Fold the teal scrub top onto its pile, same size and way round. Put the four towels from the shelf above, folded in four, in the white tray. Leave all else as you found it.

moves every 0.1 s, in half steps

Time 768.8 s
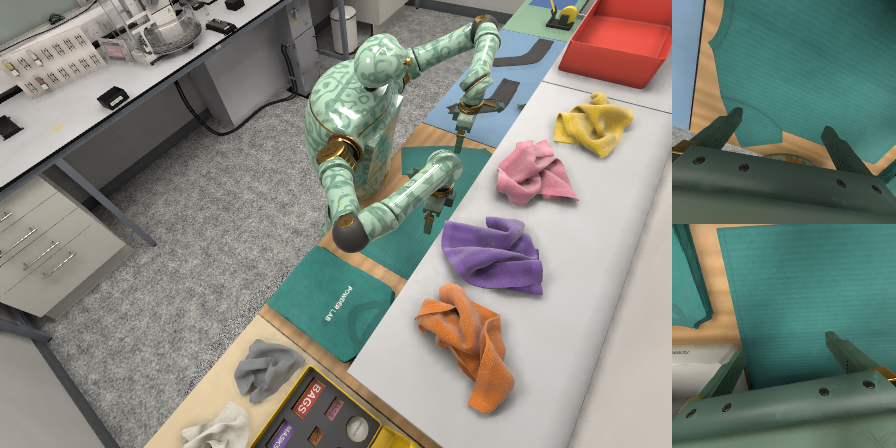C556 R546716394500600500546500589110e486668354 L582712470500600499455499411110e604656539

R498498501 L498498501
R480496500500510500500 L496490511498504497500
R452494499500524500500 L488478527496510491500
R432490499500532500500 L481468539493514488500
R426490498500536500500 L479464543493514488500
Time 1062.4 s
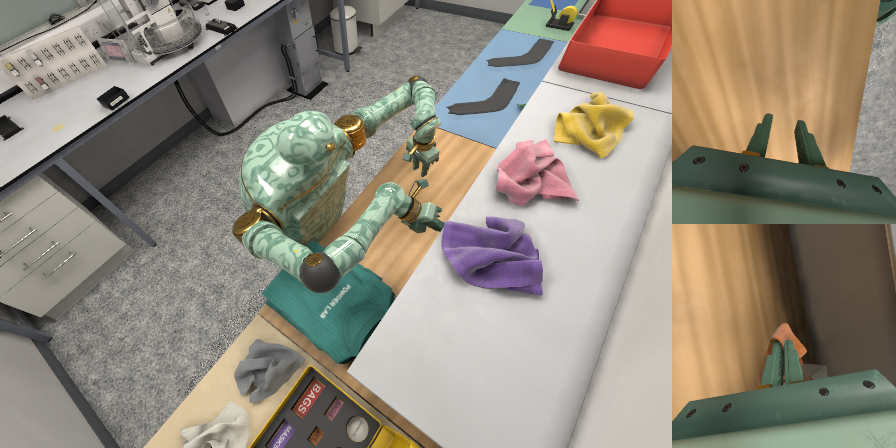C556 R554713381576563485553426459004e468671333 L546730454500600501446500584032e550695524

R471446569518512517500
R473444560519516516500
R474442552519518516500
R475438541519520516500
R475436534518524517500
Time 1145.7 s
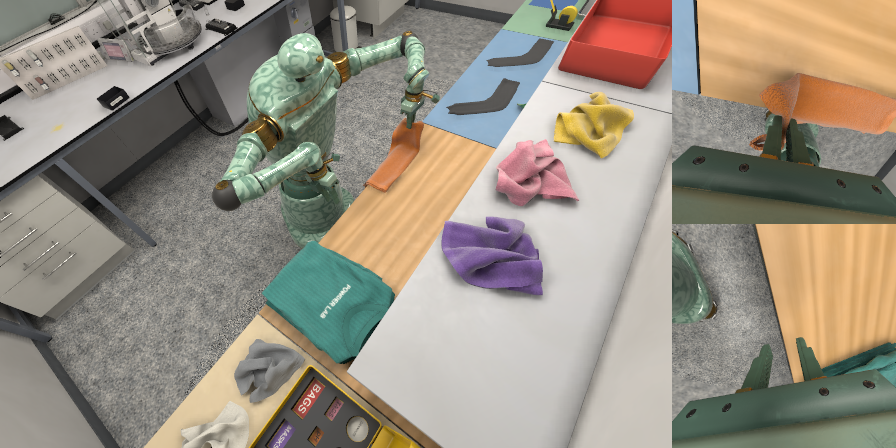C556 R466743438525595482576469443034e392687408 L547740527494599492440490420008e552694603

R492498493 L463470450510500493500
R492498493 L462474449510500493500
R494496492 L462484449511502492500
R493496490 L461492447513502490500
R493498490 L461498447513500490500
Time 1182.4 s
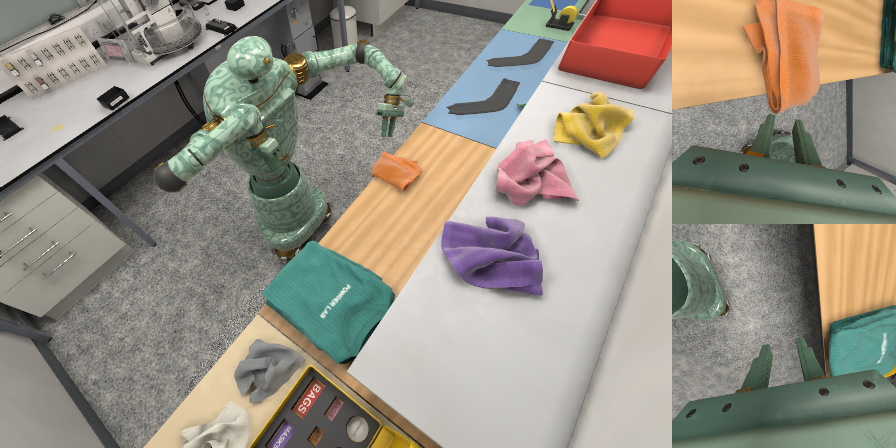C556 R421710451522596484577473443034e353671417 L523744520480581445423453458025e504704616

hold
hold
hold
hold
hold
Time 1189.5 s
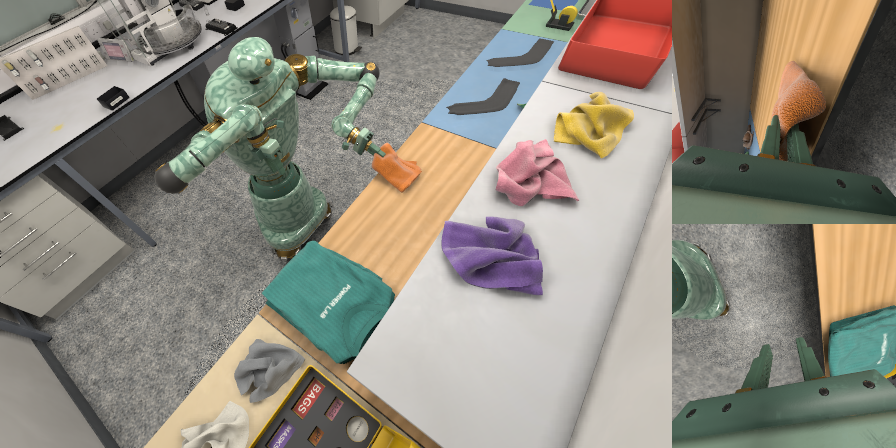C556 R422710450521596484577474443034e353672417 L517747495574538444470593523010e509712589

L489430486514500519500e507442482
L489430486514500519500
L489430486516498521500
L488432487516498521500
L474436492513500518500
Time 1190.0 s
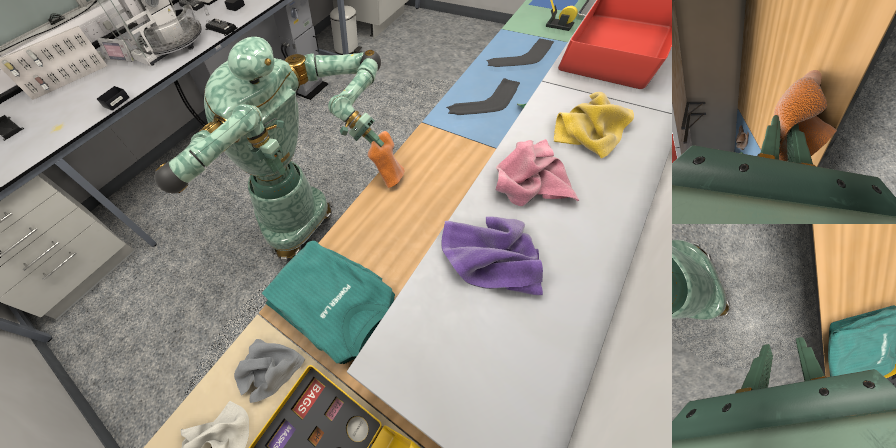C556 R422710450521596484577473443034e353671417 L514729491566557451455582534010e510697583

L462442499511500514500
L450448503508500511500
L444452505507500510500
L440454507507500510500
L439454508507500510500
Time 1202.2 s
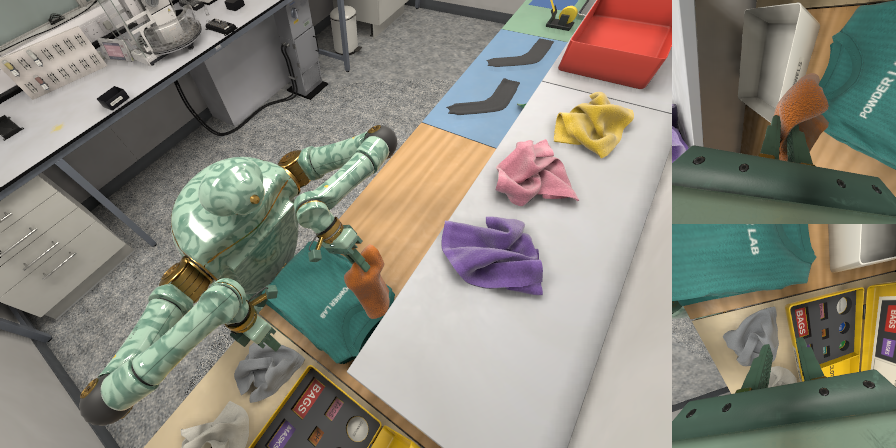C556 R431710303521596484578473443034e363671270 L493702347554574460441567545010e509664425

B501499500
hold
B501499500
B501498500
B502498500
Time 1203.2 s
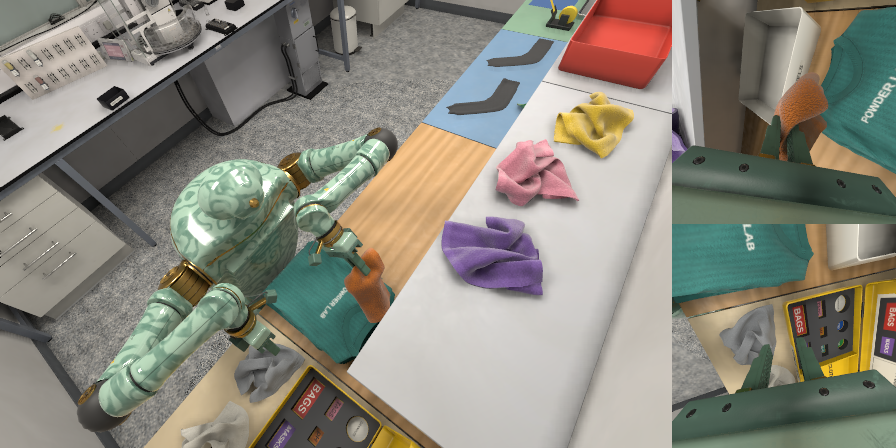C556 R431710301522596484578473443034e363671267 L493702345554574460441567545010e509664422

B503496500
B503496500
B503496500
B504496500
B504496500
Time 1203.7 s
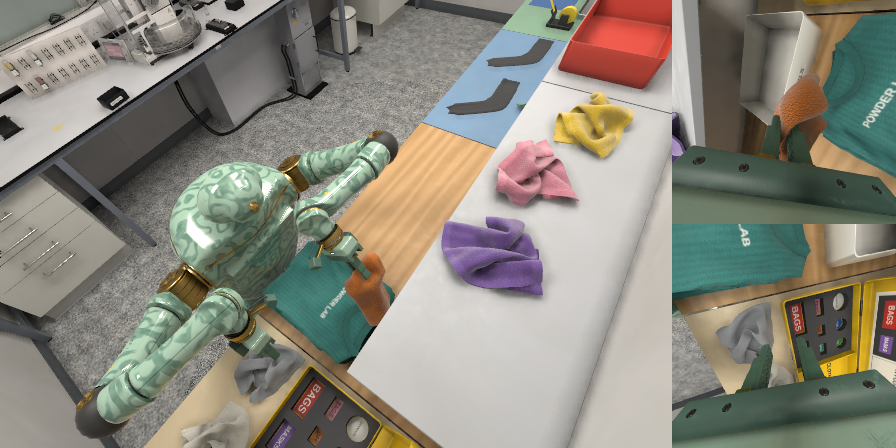C556 R431710298522596484578473443034e363671264 L493702342554574460441567545010e510664419

B504496500
B503496500
B503496500
B503496500
B503496500
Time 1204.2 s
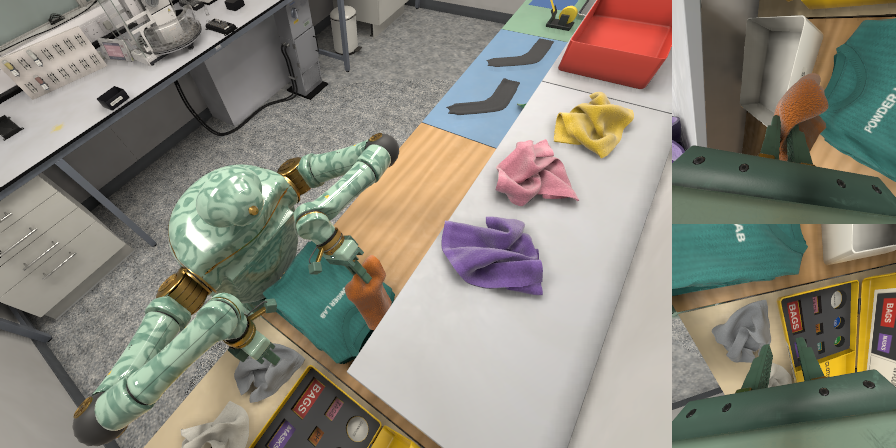C556 R432710295522596484578473443034e363671261 L493702339554574460441567545010e510664417

B503496500
B503496500
B503497500
B503497500
hold
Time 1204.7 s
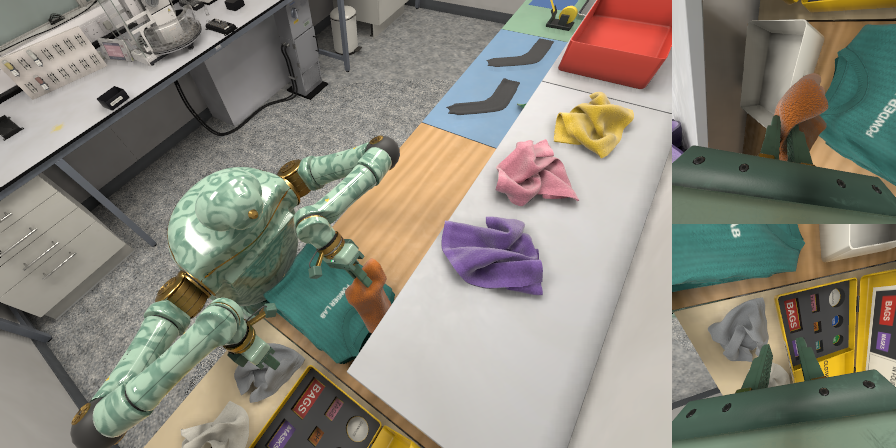C556 R432710293522596485578473443034e363671259 L493702337554574460441567545010e510664414

B502498500
B502498500
B502498500
hold
B500499500
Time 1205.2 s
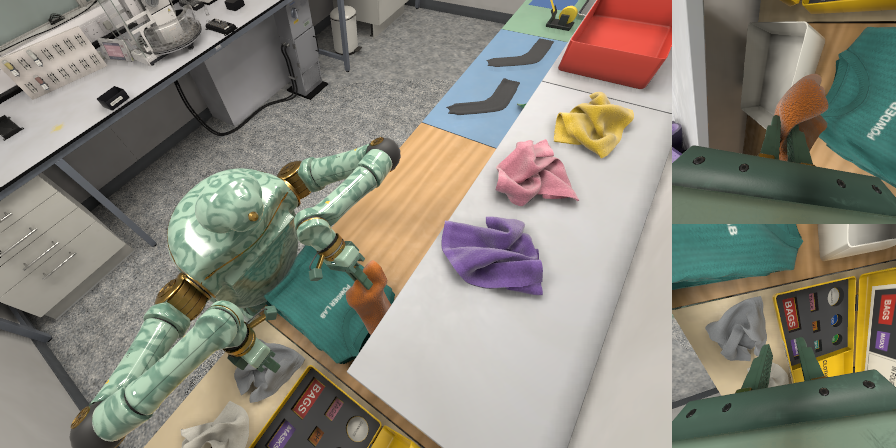C556 R432710291521596485578474443034e363671258 L493702335554574460441567545010e510664413

hold
hold
hold
hold
hold
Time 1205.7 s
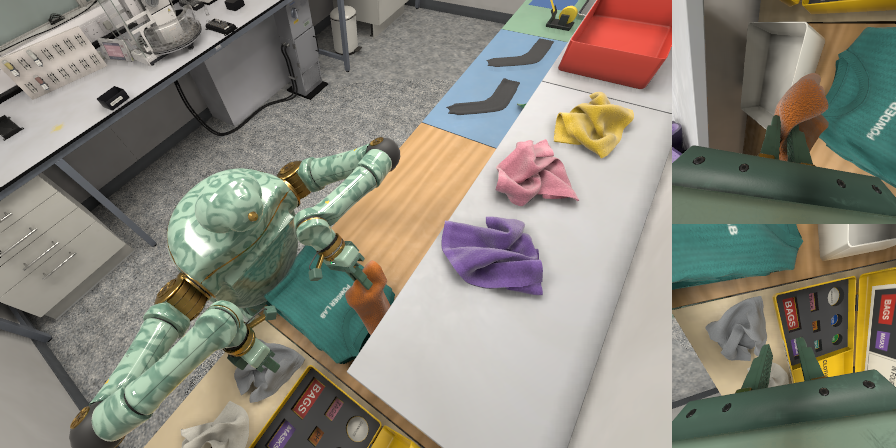C556 R432710291521596484578473443034e363671258 L493702335554574460441567545010e510664413

hold
hold
hold
hold
hold
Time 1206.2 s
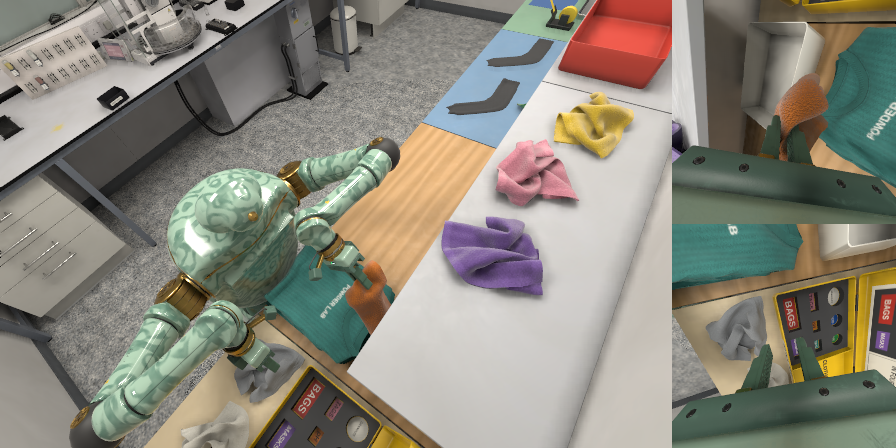C556 R432710291521596484578473443034e363671258 L493702335554574460441567545010e510664413

hold
hold
hold
hold
hold
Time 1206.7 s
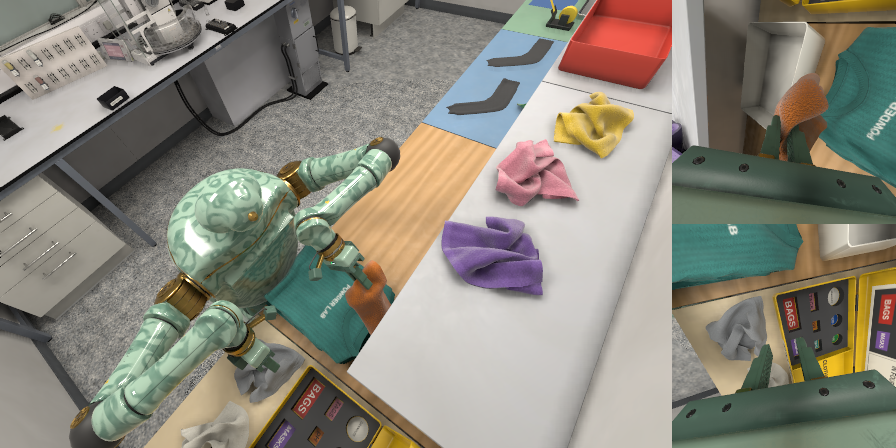C556 R432710291521596484578473443034e363671258 L493702335554574460441567545010e510664413

hold
hold
hold
hold
hold
L502500499500500500500
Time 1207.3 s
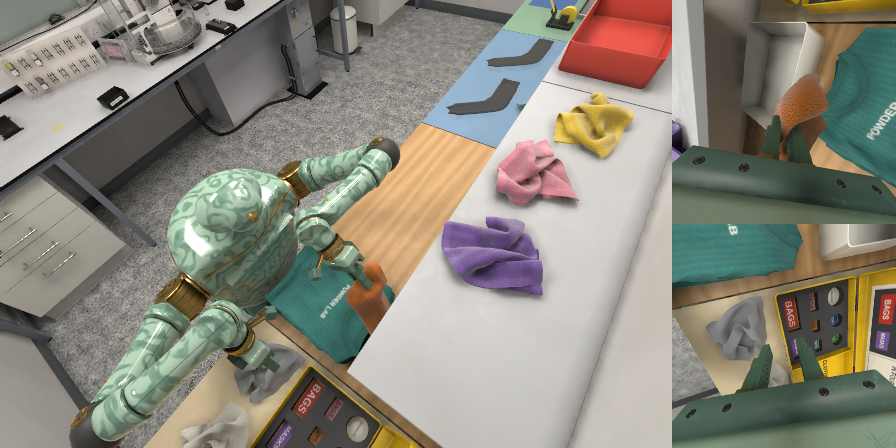C556 R432710291521596484578473443034e363671258 L493702335554574460441567545010e510664413

L518510484495500494500
L538520467490500487500
L546526458488500484500
L546526458487500482500
L545526459488500484500
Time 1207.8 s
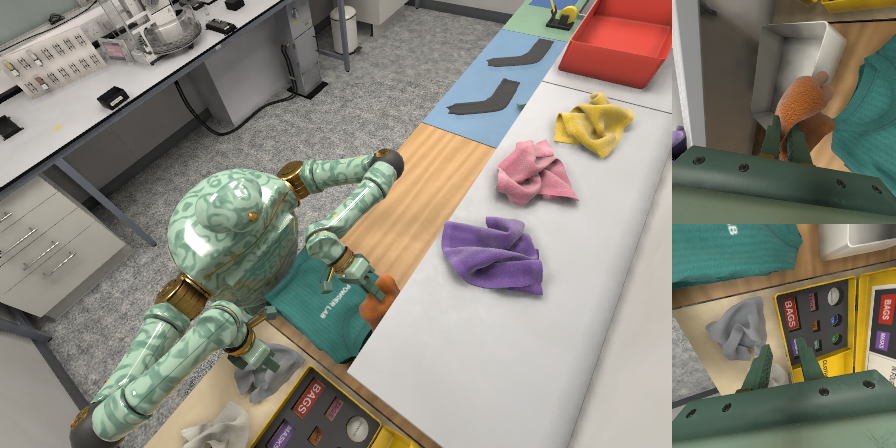C556 R432710291521596484578473443034e363671258 L502707327561565455448576539010e513673409

L546526461488500487500
L545530464490500490500
L545534467493500490500
L542536466494500492500
L542536466495502494500
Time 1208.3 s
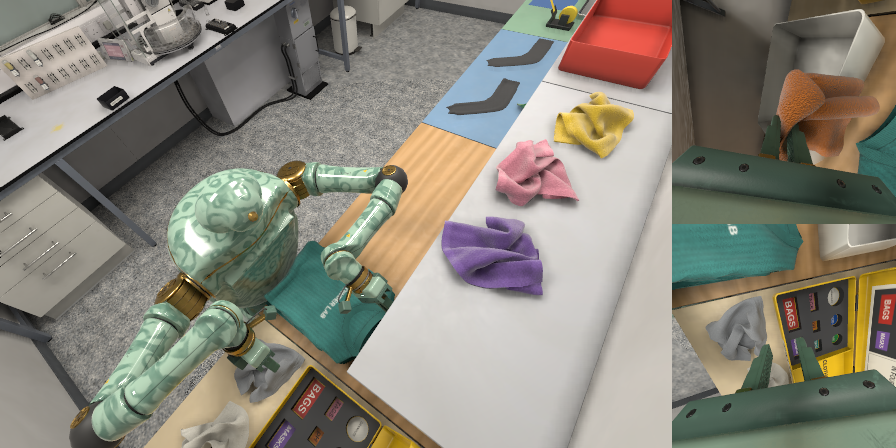C556 R432710291522596484578473443034e363671258 L513715318566557451454582534010e515686406

L545536467496502495500
L546536468
L545536467500500500500
L545534467504500505500
L545534467505500506500
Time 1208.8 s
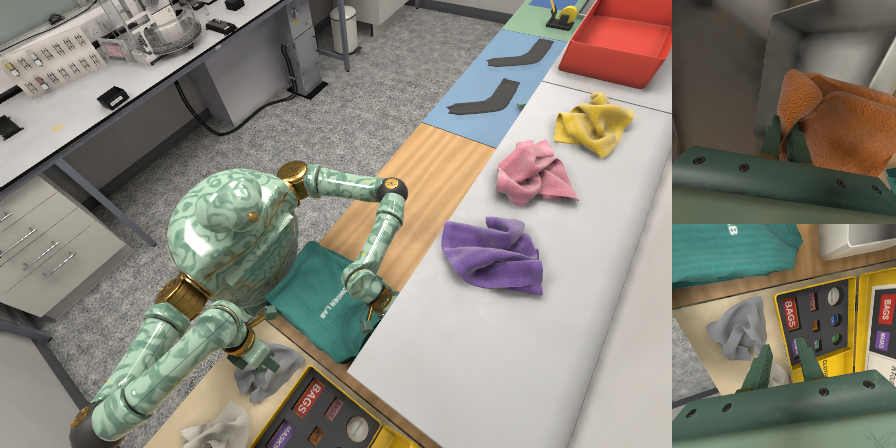C556 R432710291521596484578473443034e363671258 L526726308566558451454582535010e515694403

L542532469505500506500
L526520481
L508504494
hold
L498498501
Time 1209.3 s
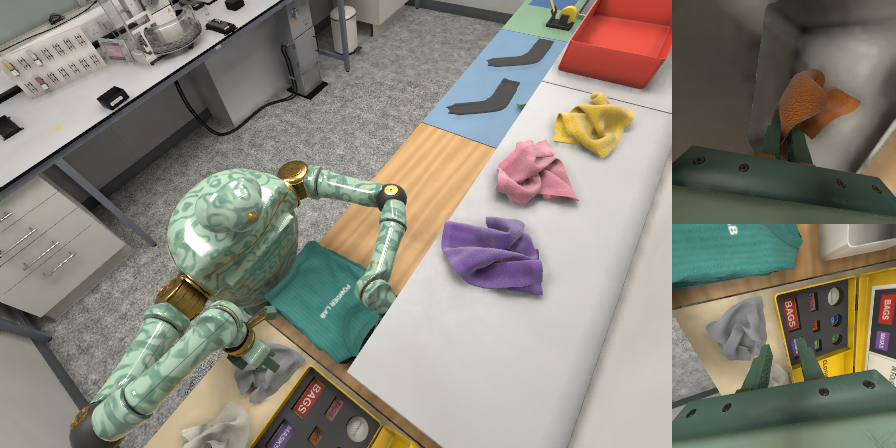C556 R432710291522596484578473443034e363671258 L532730304564560453452580537010e514697400

hold
hold
hold
hold
hold
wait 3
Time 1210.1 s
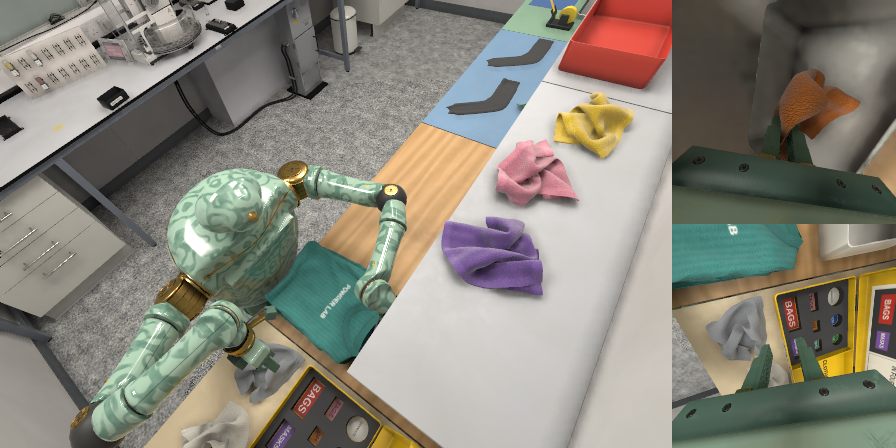C556 R432710291521596484578474443034e363671258 L532730304564561453452580537010e514697400

L490478507498500497500
L481458514495500494500
L473454520
L468462524
L463474527502500503500
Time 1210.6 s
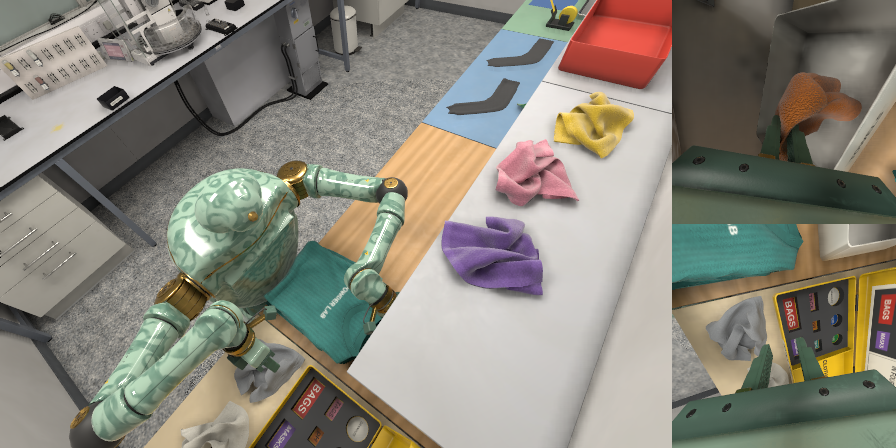C556 R432710291522596484578473443034e363671258 L527723308565558451454581535010e515693403

L458482531505500506500
L453492535508500511500
L453500535512500516500
L462510529514500519500
L474520519514500519500
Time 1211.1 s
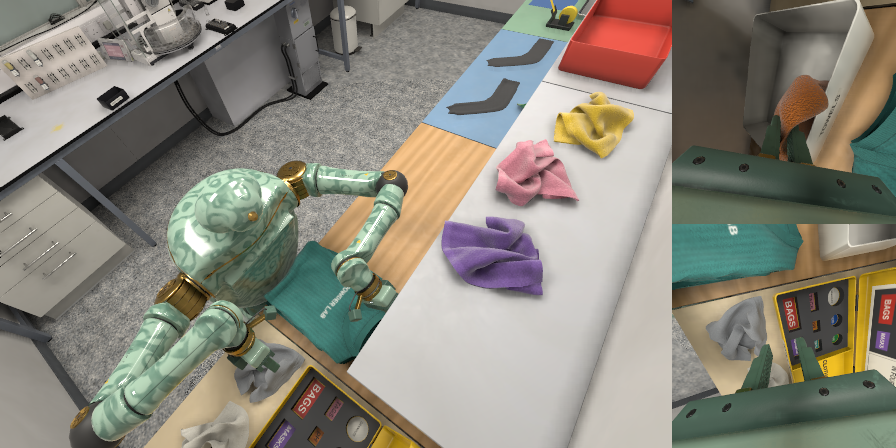C556 R432710291521596484578473443034e363671258 L515722316557570457445572542010e515688405

L497530502511498514500
L519534486506498508500
L530534477504500505500
L532534476
L532536476501500502500
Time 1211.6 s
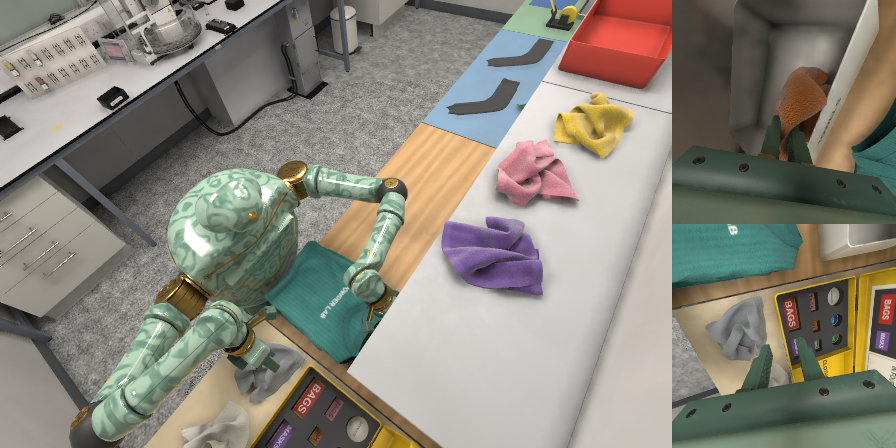C556 R432710291521596484578473443034e363671258 L520730313553575460440567545010e515693403

L532536476501500502500
L534534475
L532528476499502498500
L520518487
hold
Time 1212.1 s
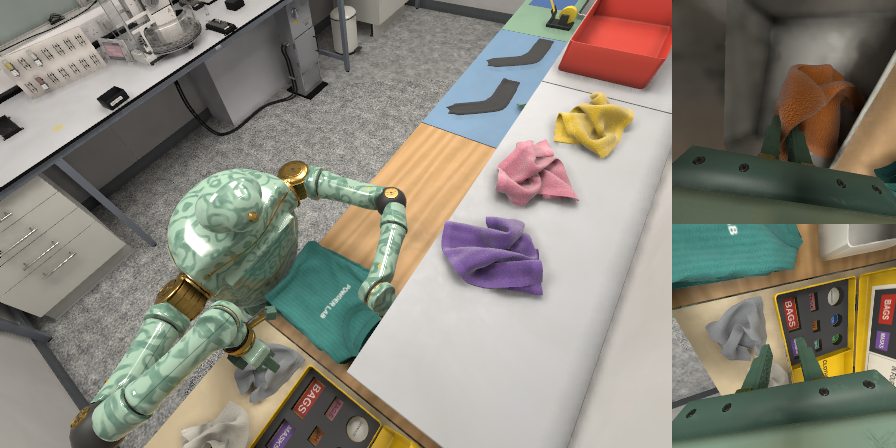C556 R432710291521596484578473443034e363671258 L529738307554574460441567545010e514700399

hold
L498498501
hold
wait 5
L516498488498500497500
L534498475494500492500
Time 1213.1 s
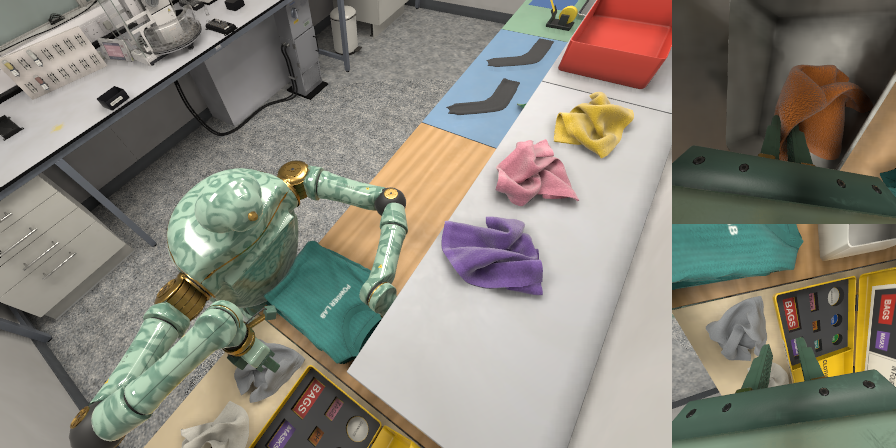C556 R432710291522596484578473443034e363671258 L531738305555573459442569544010e514700399

L540506470
L538514471
L534524475502500506500
L527532480508500511500
L524536482512500516500
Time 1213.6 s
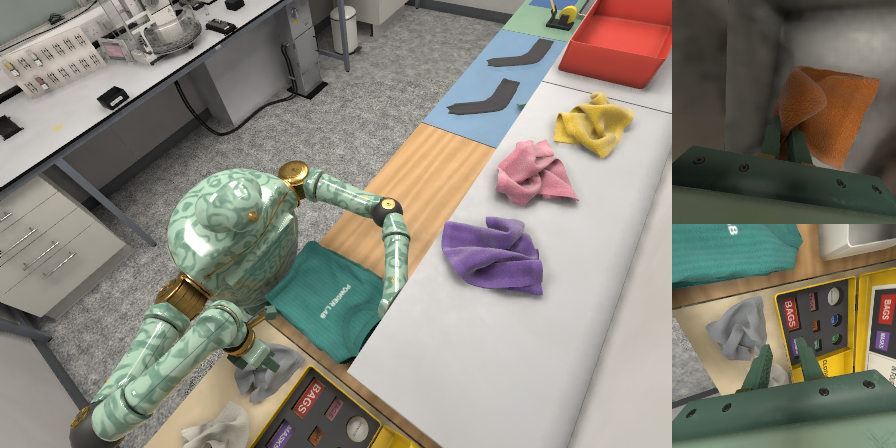C556 R432710291521596484578473443034e363671258 L540744298552576461440565546010e511703393

L524538482513500518500
L526540481511500514500
L526538481508500511500
L526536481507500510500
L524534482506500508500
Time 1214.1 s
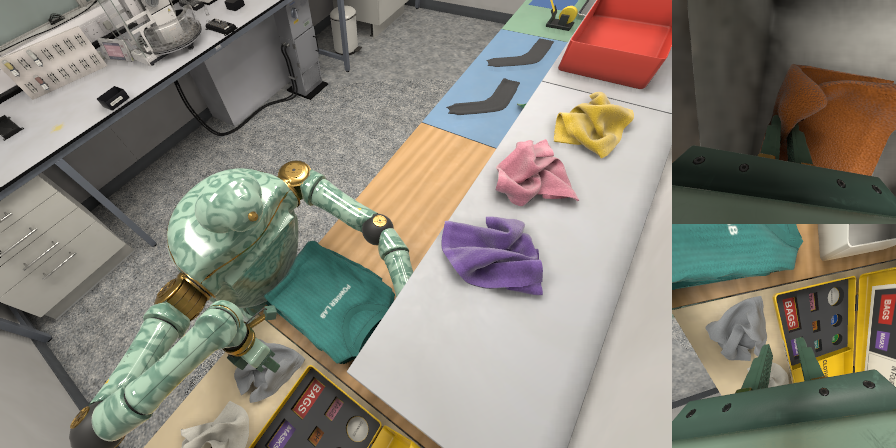C556 R432710291521596484578473443034e363671258 L547754292543584468433554551010e503707381

L513522490
hold
L501502502
hold
hold
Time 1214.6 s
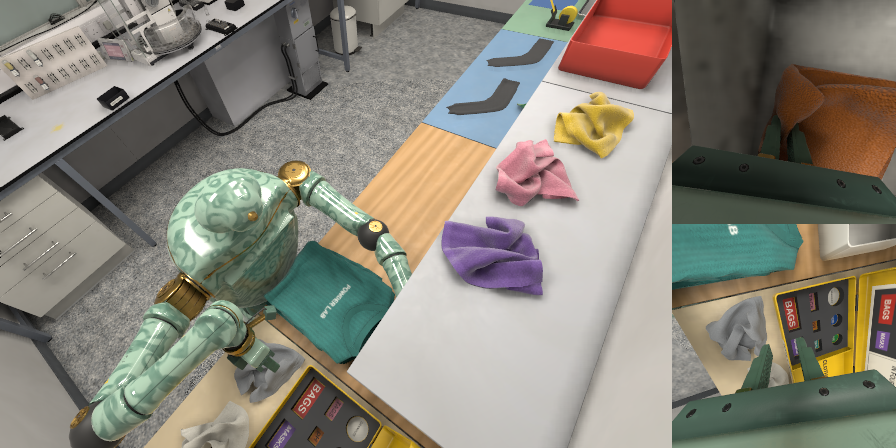C556 R432710291522596484578473443034e363671258 L548756291543585468432553551010e500707377

hold
hold
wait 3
L511504494494502499500
L520508487489504496500
L525512484485504494500
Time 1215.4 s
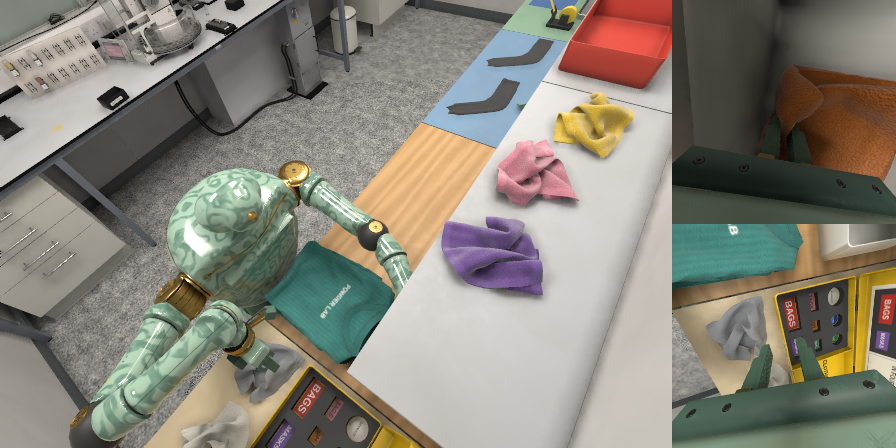C556 R432710291522596484578473443034e363671258 L551756290544582463435557549010e500708377

L522512483485504494500
L514510489492504496500
hold
L503508500
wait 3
L501508502500500500513
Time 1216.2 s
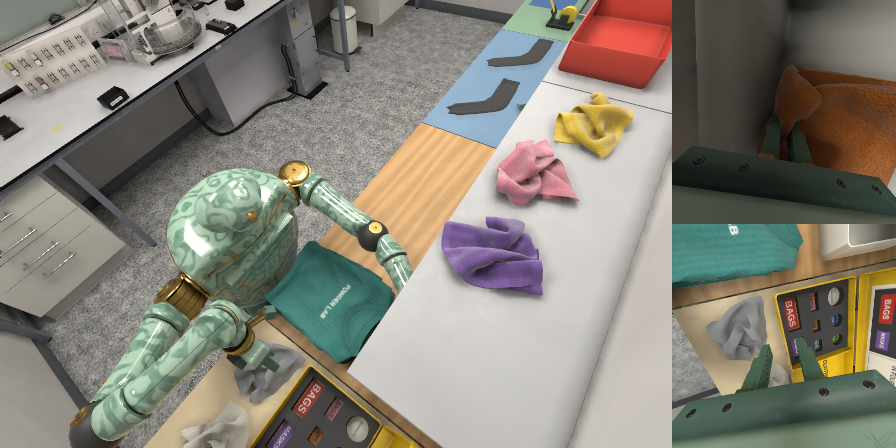C556 R432710291522596484578473443034e363671258 L553756288545579458437562548010e500710377

hold
hold
hold
hold
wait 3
L514492492494500492500
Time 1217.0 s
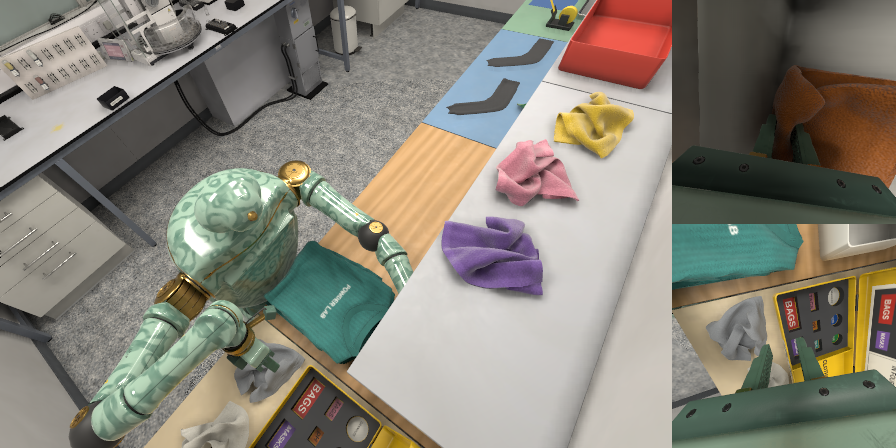C556 R432710291522596484578473443034e363671258 L554756288545578457437562547022e500710378

L527474482485502484500
L522456486483500478500e518486521
L505446496486498478500
L484448512491496482497
L473458520496494488509
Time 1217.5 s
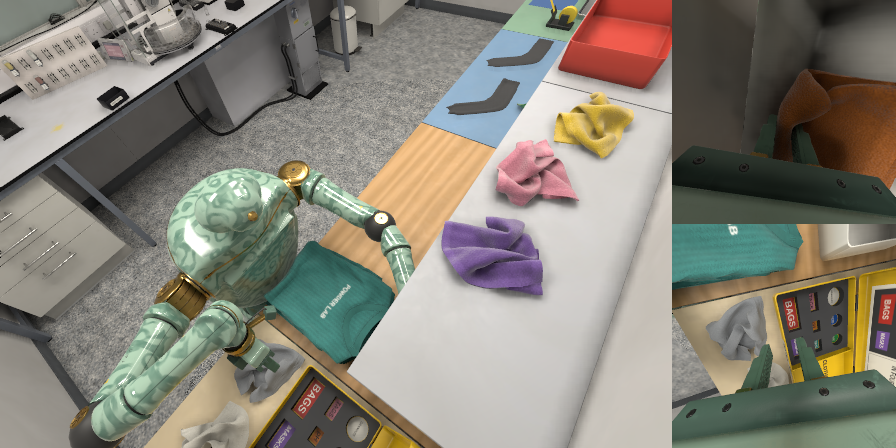C556 R432710291522596484578473443034e363671258 L555745287558564450449577538021e505707384

L468466524498494491500
L466468525498494491500
L465466526498496491500
L465464526497496492500
L466464525497498492500e516482528
